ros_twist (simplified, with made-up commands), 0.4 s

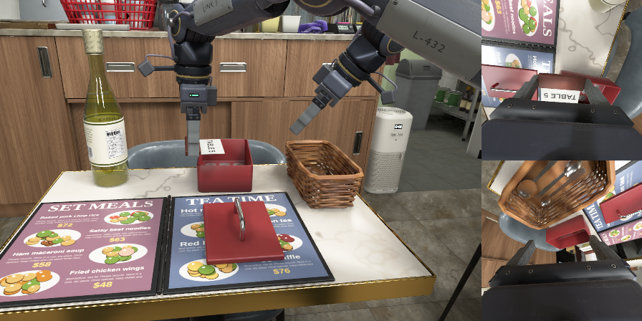R 541 123 964, 52 28 -81, -48 88 0, 110. L 651 330 926, 2 3 -100, 88 -48 0, 91. Camera 64 668 1163, 73 -57 -38, -61 -79 2

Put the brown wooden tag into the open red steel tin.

right_twist: {linear: {x: 0.000, y: 0.000, z: 0.000}, angular: {x: 0.00, y: 0.00, z: 0.00}}
right_gripper: {position: 0.110}
left_twist: {linear: {x: 0.085, y: -0.180, z: -0.026}, angular: {x: 0.00, y: 0.00, z: -0.25}}
left_gripper: {position: 0.085}
